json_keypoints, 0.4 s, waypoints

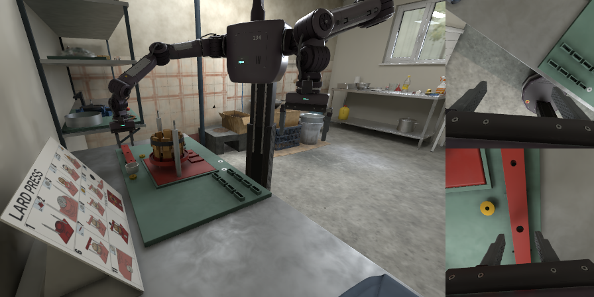R 521 -508 89, -1 0 -100, 86 -50 -1, 50. L 506 328 265, 0 0 -100, 0 -100 0, 110. Base. Camera 1145 410 451, -81 -45 -36, -49 87 0
{"right": {"points": [521.6, -507.5, 209.3, 490.6, -490.1, 89.5, 550.9, -525.1, 89.0]}, "left": {"points": [506.0, 328.5, 385.4, 505.8, 263.5, 265.4, 505.8, 393.5, 265.4]}, "base": [0.0, 0.0, 0.000]}

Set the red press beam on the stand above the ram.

{"right": {"points": [521.8, -507.8, 174.5, 491.3, -490.1, 54.6, 552.0, -524.6, 54.4]}, "left": {"points": [505.3, 329.2, 385.5, 505.1, 264.1, 265.6, 505.0, 394.1, 265.5]}, "base": [0.0, 0.1, 0.000]}
